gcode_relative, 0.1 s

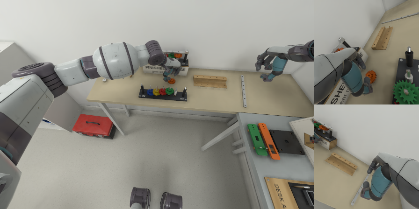R 684 -397 196, 0 0 -100, 100 5 0, 18, tips 24 31 134, 25 85 136, 9 54 93. L 769 1 32, 4 -2 -100, -75 67 -4, 18, tips 24 -31 133, 25 -85 135, 9 -54 93. Base. Camera 206 10 576, 53 8 -84, 15 -99 0

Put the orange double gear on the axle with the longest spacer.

T1 G91 G1 X0.0 Y0.0 Z0.0 A0.0 B0.0 C0.0 S17.7
T2 G91 G1 X0.0 Y0.0 Z0.0 A0.0 B0.0 C0.0 S18.6
